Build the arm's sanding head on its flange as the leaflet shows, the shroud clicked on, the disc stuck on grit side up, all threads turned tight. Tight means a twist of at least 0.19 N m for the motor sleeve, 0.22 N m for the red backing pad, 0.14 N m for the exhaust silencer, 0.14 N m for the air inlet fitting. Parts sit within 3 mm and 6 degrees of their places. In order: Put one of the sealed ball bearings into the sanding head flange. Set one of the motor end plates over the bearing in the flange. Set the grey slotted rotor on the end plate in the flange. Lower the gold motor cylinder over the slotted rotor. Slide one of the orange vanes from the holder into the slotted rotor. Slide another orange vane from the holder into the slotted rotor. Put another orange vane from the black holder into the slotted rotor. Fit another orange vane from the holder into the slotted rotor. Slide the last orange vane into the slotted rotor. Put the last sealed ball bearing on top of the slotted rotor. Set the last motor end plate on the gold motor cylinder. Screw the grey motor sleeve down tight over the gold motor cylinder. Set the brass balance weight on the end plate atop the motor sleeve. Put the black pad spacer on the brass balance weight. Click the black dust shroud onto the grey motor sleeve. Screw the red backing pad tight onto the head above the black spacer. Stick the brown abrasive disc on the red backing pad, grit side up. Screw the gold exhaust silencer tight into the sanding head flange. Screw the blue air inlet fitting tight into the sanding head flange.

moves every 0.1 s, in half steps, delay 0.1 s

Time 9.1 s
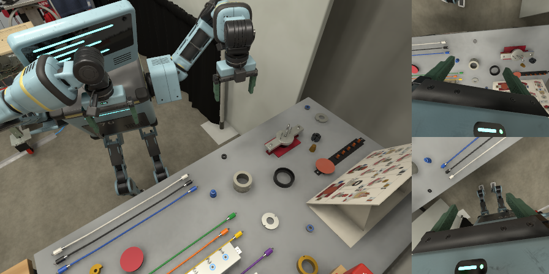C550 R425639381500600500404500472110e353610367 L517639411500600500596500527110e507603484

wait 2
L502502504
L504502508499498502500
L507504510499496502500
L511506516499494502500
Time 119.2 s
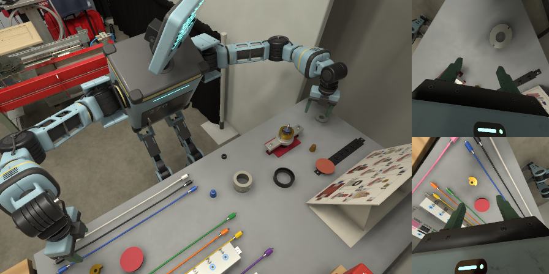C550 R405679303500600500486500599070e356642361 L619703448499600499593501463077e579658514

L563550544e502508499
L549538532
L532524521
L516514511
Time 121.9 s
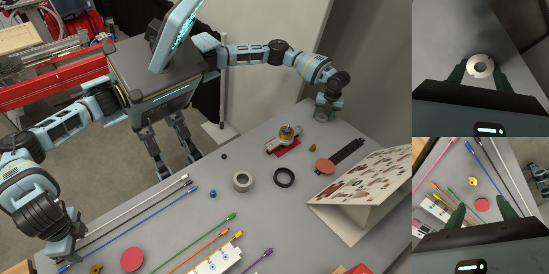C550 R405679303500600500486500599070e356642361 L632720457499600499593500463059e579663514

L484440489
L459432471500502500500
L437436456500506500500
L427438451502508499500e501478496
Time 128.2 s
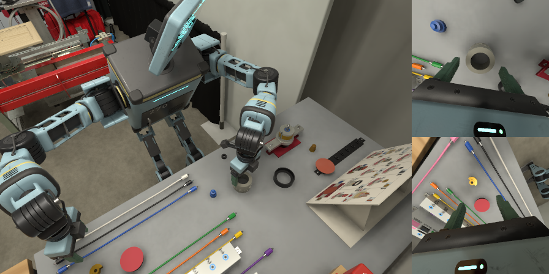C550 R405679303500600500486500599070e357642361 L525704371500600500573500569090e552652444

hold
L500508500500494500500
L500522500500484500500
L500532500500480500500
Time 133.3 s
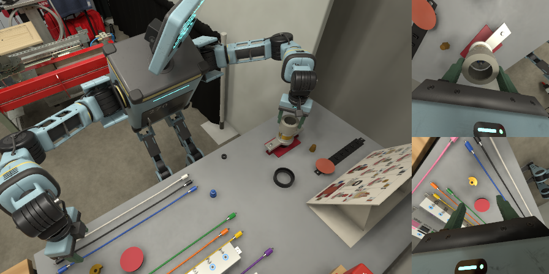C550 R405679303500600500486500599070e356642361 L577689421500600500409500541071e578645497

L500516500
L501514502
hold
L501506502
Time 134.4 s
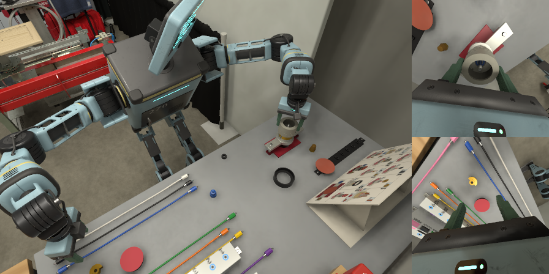C550 R405679303500600500486500599070e356642361 L577692421501600500409501541071e578647498

L499502496
L501502497
L504502499
L503502501
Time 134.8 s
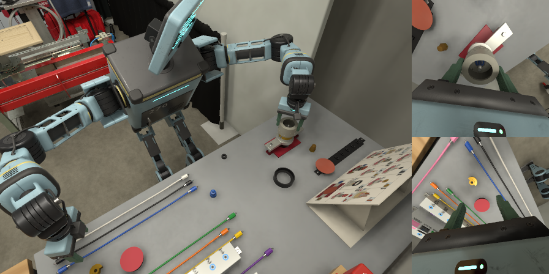C550 R405679303500600500486500599070e356642361 L577692421500600500409500541071e578647497

L501502504
hold
L498502501
L500504500
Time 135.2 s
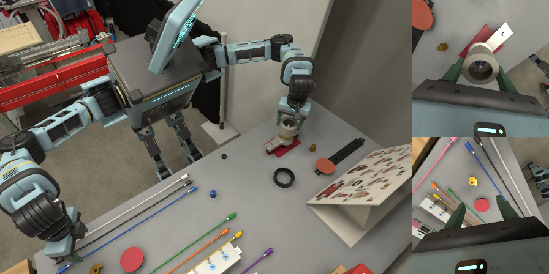C550 R405679303500600500486500599070e356642361 L577692421500600500409500541071e578647498

L500506500
hold
hold
L500492500
L500482500
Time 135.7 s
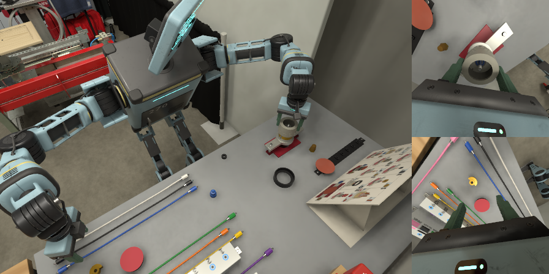C550 R405679303500600500486500599070e356642361 L577692421501600499409501541071e578647498

L500480500
L500488500
hold
L499498498
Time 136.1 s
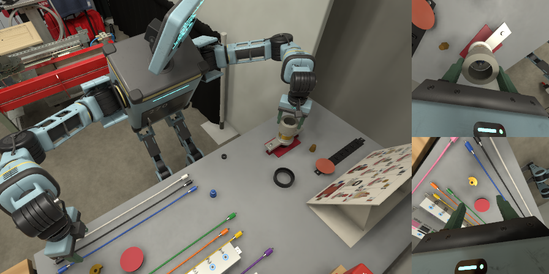C550 R405679303500600500486500599070e356642361 L577689421500600500409500541071e578646497

hold
hold
L500506500
L500514500
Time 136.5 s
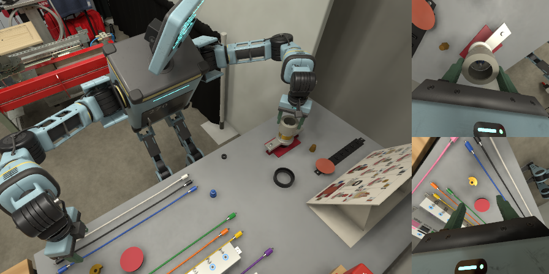C550 R405679303500600500486500599070e356642361 L577689421500600500409500541071e578646497

L502518499
L502516499
hold
hold
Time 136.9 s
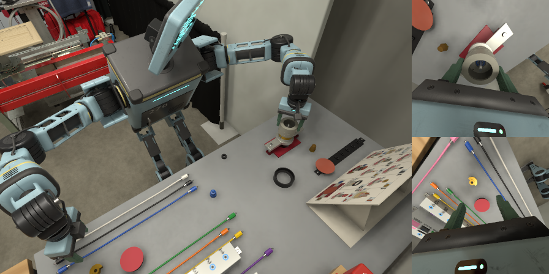C550 R405679303500600500486500599070e356642361 L577692420500600500409500541071e578647497

hold
L501504502
L501502504
L499502504
L497502503
L497498499
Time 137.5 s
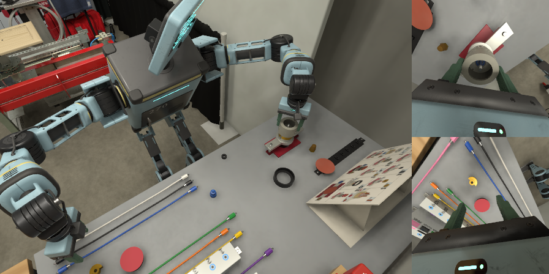C550 R405679303500600500486500599070e356642361 L577692421500600500409500541071e578648498

L499498496
L501498496
L504500499
L503500501
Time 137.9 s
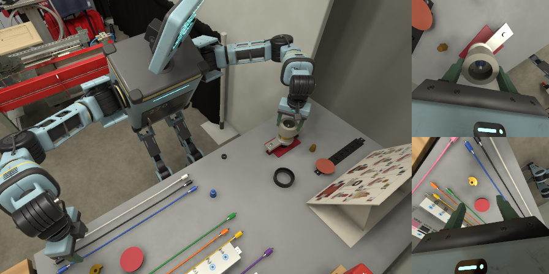C550 R405679303500600500486500599070e356642361 L577692420500600500409500541071e578648497

L501498504
L499498503
L496500501
L497502499
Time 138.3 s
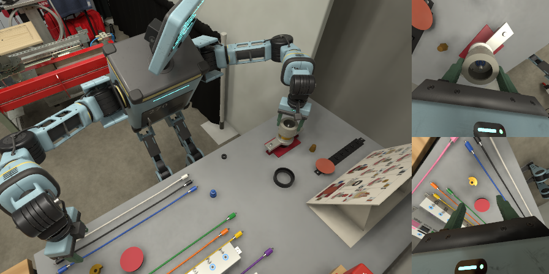C550 R405679303500600500486500599070e356642361 L577692421500600500409500541071e578648498

hold
hold
L500500500
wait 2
L500512500
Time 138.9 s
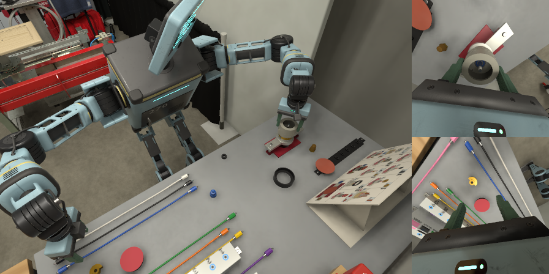C550 R405679303500600500486500599070e356642361 L577693421500600500409500541071e578648497

L500524500
L502526499e501504502
L500520500e501502502
L500514500e501502502
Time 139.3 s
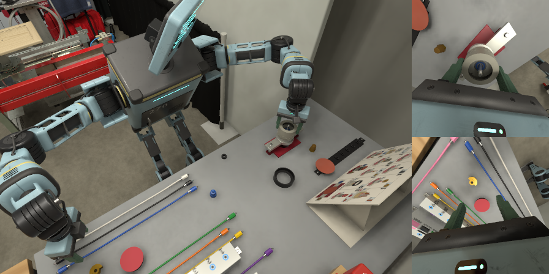C550 R405679303500600500486500599070e356642361 L577697420500600500409500541071e578649498

L500512500
L500508500
hold
hold
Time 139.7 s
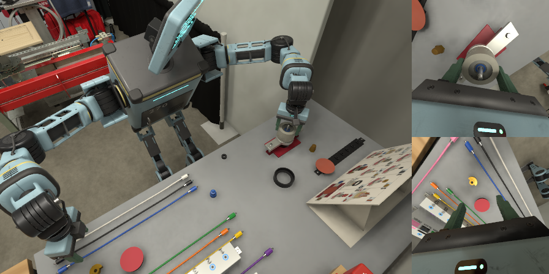C550 R405679303500600500486500599070e356642361 L577699420500600500409500541071e579649498

L500502500500546500500
L500502500500592500500
L500502500500606500500e501506502
L500502500500606500500
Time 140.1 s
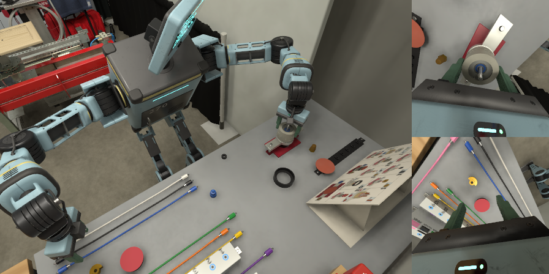C550 R405679303500600500486500599070e356642361 L577699420500600500428500570071e579650498

L500502500500608500500e499498498
L500502500500608500500
L500500500500606500500
L500500500500606500500
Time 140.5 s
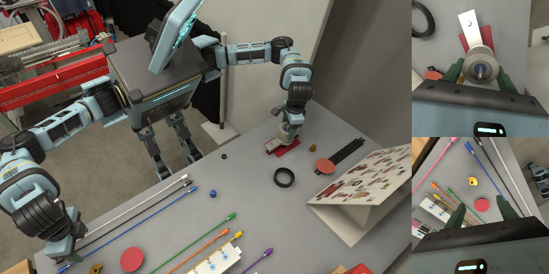C550 R405679303500600500486500599070e356642361 L577699420500600500503500600071e579651498

L500500500500608500500e500502500
L500500500500608500500
L500500500500606500500
L500498500500608500500e499500504
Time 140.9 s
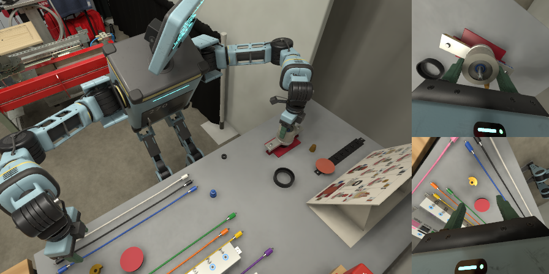C550 R405679303500600500486500599070e356642361 L577699420500600500567500574071e579652498

L500498500500608500500
L500498500500606500500
L500498500500606500500e501504502
L500498500500608500500
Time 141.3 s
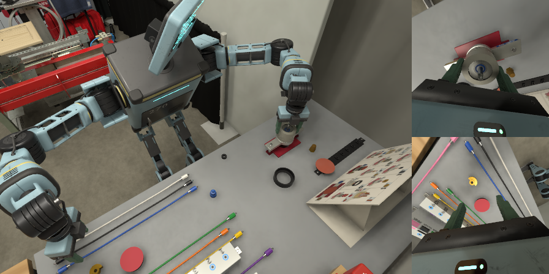C550 R405679303500600500486500599070e356642361 L577699420500600500600500491071e579653497

L500496500500606500500e503500501
L500496500500606500500
L500496500500608500500
L500496500500608500500e502498499
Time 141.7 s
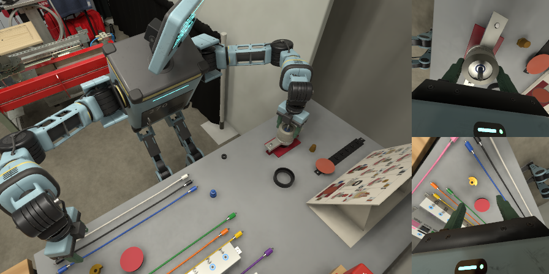C550 R405679303500600500486500599070e356642361 L577699420500600500561500421071e579653497

L500496500500606500500
L500494500500606500500
L500494500500608500500e501498502
L500494500500608500500
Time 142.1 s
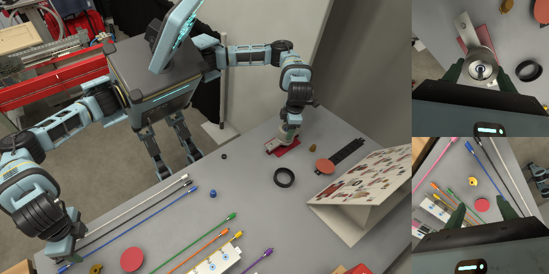C550 R405679303500600500486500599070e356642361 L577699420500600500483500401071e579654497

L500494500500608500500
L500494500500608500500e501498502
L500492500500606500500
L500492500500598500500
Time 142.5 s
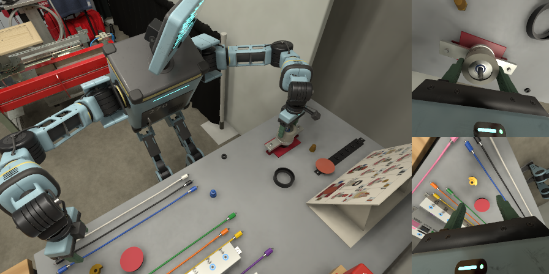C550 R405679303500600500486500599070e356642361 L577699420500600500416500446071e579654498

L500492500500560500500
L500492500500520500500
L500492500500504500500
hold
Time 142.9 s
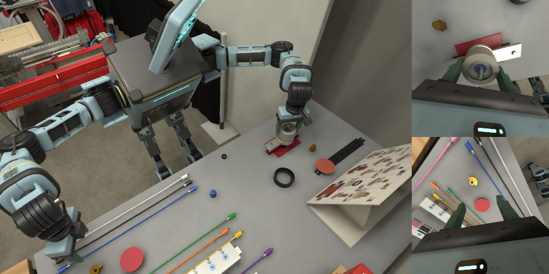C550 R405679303500600500486500599070e356642361 L577699421500600500401500490071e579655497

L500494500500500500511
hold
hold
L498502501
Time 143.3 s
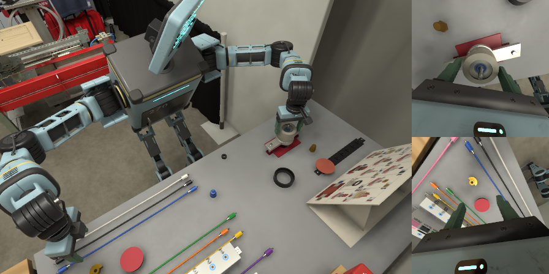C550 R405679303500600500486500599070e357642361 L577698420500600499400500490082e579655497

L500502500500492500500
L500502500500454500500
L500502500500412500500e500494500
L500502500500394500500
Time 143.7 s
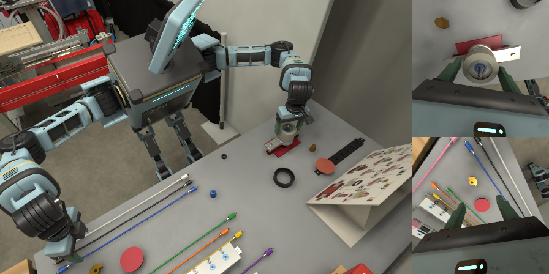C550 R405679303500600500486500599070e357642361 L577698420500600499401500483082e579655497

L498500501501392502500
L498502501501392502500e501496502
L500502500500392500500
L500500500500390500500
